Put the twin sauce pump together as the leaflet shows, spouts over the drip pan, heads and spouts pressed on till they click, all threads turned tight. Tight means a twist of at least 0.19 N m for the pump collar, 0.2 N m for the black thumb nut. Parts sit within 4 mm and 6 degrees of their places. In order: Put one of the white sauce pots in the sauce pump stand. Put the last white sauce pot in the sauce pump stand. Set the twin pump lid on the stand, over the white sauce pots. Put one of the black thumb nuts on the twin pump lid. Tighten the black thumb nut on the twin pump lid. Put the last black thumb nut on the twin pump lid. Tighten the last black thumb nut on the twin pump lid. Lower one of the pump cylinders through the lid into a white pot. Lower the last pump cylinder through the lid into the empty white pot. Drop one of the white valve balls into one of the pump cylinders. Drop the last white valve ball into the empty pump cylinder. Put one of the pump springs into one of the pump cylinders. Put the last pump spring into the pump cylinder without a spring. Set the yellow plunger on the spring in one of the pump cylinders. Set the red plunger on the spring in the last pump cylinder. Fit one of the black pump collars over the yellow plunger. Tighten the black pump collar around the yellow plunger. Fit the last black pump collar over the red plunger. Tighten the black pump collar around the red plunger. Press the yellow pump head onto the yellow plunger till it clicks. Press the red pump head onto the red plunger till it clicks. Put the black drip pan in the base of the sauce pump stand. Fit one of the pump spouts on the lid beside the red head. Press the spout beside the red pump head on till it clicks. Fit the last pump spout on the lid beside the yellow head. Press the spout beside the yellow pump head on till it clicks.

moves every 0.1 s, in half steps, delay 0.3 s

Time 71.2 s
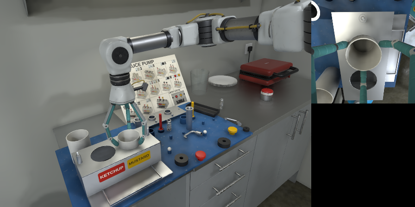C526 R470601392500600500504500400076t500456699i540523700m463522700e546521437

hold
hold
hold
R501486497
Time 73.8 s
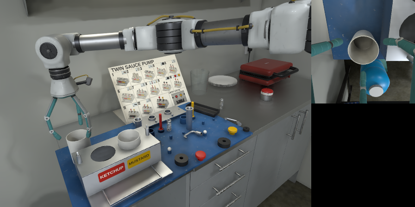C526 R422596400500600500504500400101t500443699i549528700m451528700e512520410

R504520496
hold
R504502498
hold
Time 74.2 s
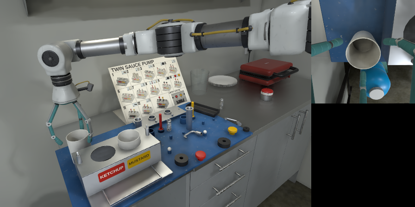C526 R422602400500600500504500400101t500443699i549528700m451528700e512523410

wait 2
R503496496t500504501i498499500m502499500
Rt500506501i496498500m504498500
Rt500505500
Rt500504500i496497500m504497500
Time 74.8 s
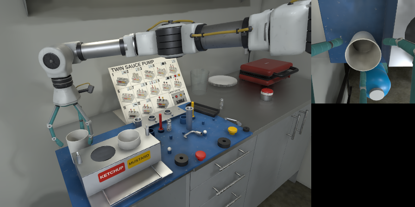C526 R422603400500600500504500400101t500443699i549528700m451528700e512524410

Rt500505500i496497500m504497500
Rt500505500i496497500m504497500
Rt500505500i496498500m504498500
Rt500505500i496498500m504498500
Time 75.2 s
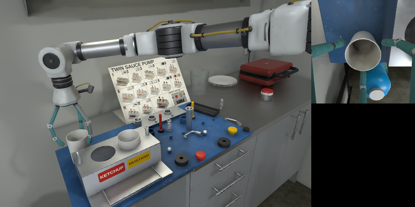C526 R422603400500600500504500400090t500449700i545526700m455526700e512524409

Rt500505500i496498500m504498500
Rt500505500i496498500m504498500
Rt500499500i499500500m504498500
Rt500501500i499499500m501499500
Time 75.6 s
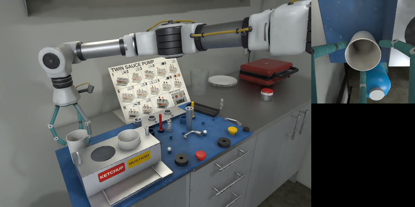C526 R422603400500600500504500400078t500455700i540523700m460523700e512524409

Rt500509498i489493498m510494498
Rt500518497i480488496m519489496
R504494498t500522495i474485494m526485494
R504476498i474484494
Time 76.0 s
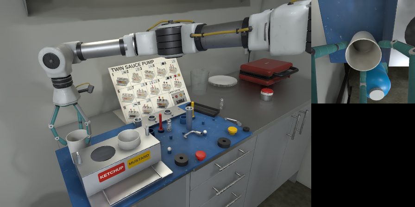C526 R422603400500600500504500400074t500457700i539522700m462521700e512524409

R504452496t500520496
R510422493500498500500t500519497i474483494
R516402488500496500500
R525386483500492500500
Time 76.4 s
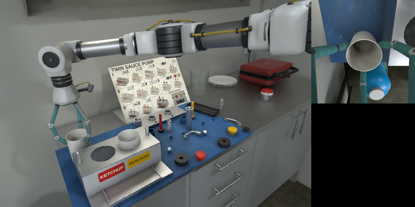C526 R422601400500600500504500400071t500460699i537523699m464522699e512523410

R536386473500490500500
R554400460500482500500
R573422446500474500500
R588452434499466498500
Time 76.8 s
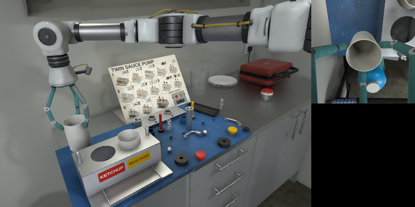C526 R425584398499600500508500400071t500460699i537523699m464521699e513516413

R596480428501462497500
R590506433501466497500
R574524443499476498500
R547536463
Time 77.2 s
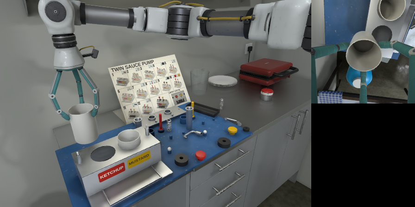C526 R438571388499600500524500403071t500460699i537523699m464521699e520512420

R524536481499494498500
R510526493499498498500i475482494
hold
hold
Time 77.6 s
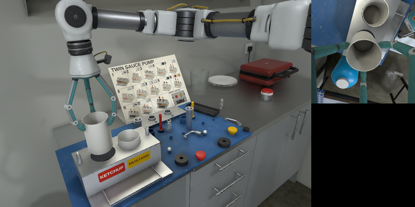C526 R450576379499600500538501407071t500460699i537523699m464521699e525514424

hold
R501498497
R501502497
R501506497
R503508496
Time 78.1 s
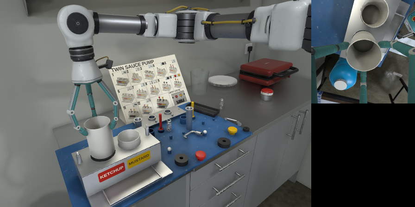C526 R450578379500600500538500408071t500460699i538522699m464521699e526516425

R503508496
R503508496
R501508497
hold
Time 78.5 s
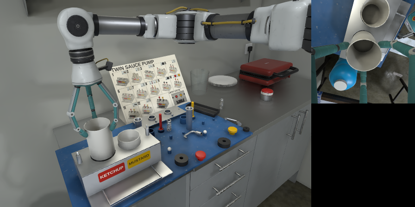C526 R450580379500600500538500408071t500460699i538522699m464521699e526516425

hold
R504498498
hold
hold
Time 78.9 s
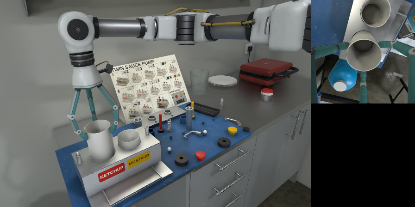C526 R450582379500600500538500408071t500460699i538522699m464521699e526517425

R503506496
R503518496
R502534499e504506503
R502546499
R502556499
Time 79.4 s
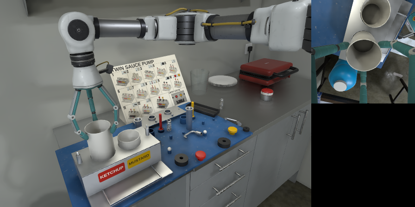C526 R450582379500600500538500408071t500460699i538522699m464521699e526517425

R504558498
R504554498
R502542499
R502530499
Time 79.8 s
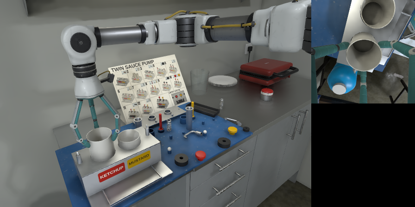C526 R450591379500600500538500408071t500459699i538522699m464521699e526519425

R501516497
R503506496
hold
R504498498
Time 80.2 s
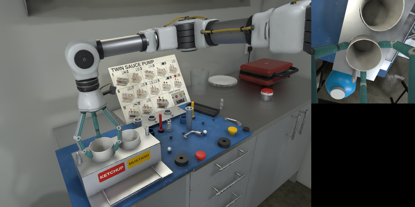C526 R450600379500600500538500408071t500459699i538522699m464521699e526522425

hold
hold
Rt500510499i487491498m512492498
Rt500500499i500500501m500500501
Rt500499500i501500500m499501500
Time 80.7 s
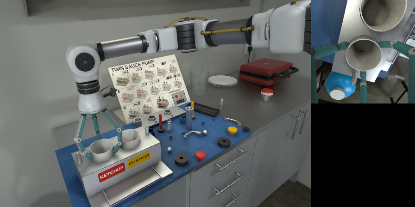C526 R450601379500600500538500408071t500459699i538522699m464521699e526523425

Rt500499500i501501500m499501500
Rt500499500i501501499m499501499
Rt500498500i502501500m498501500
Rt500491500i507504500m493504500
Rt500490500i508504500m491504500
Ri505502500
hold
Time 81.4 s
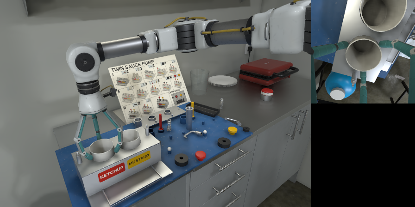C526 R450601379500600500538500408077t500456699i540524699m462523699e526523425

Rt500499501
hold
R504484498
R504464498
R512444514500496500500
